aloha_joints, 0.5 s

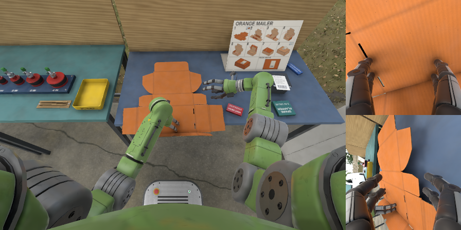R joints 23 14 60 8 89 -106 97, 622 -205 882, 29 77 -57, 11 -62 -78, 91, tips 18 -53 147, 18 53 147, -18 53 147, -18 -53 147. L joints -25 -29 66 64 28 -107 130, 461 46 795, 25 0 -97, -31 -95 -8, 126, tips 18 74 147, 18 -74 147, -18 -75 147, -18 74 147. Torso joints 689. Base. Head 0 60. Camera 95 -1 1519, 50 0 -87, 0 -100 0
[-0.439, -0.514, 1.157, 1.118, 0.487, -1.859, 2.267, 1.00, 0.018, 0.074, 0.147, 0.018, -0.074, 0.147, -0.018, -0.075, 0.147, -0.018, 0.074, 0.147, 0.402, 0.249, 1.053, 0.131, 1.548, -1.847, 1.697, 0.72, 0.018, -0.053, 0.147, 0.018, 0.053, 0.147, -0.018, 0.053, 0.147, -0.018, -0.053, 0.147, 0.689, 0.000, 0.000, 0.000, 0.000, 1.048]

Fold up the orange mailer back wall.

[-0.437, -0.499, 1.132, 1.103, 0.474, -1.831, 2.254, 1.00, 0.018, 0.074, 0.146, 0.018, -0.071, 0.148, -0.018, -0.072, 0.147, -0.018, 0.076, 0.146, 0.263, 0.109, 1.097, 0.192, 1.481, -1.650, 1.689, 0.72, 0.018, -0.053, 0.146, 0.018, 0.053, 0.146, -0.018, 0.053, 0.146, -0.018, -0.053, 0.146, 0.688, 0.000, 0.000, 0.000, 0.002, 1.047]
